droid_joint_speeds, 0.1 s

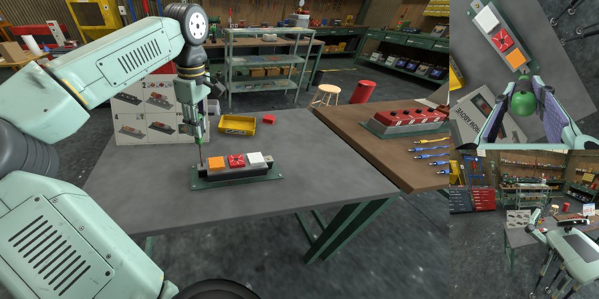R joints -58 118 70 96 60 104 76, 678 19 219, 2 0 -100, -84 55 -1, 31. Torso joints 617. Base. Head -7 40. Camera 239 -10 496, 76 -9 -64, -11 -99 0

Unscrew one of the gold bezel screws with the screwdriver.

[0.01, 0.07, 0.07, 0.00, -0.01, -0.04, -2.20, 0.78, 0.008, 0.000, 0.000, 0.00, 0.00, 0.00]
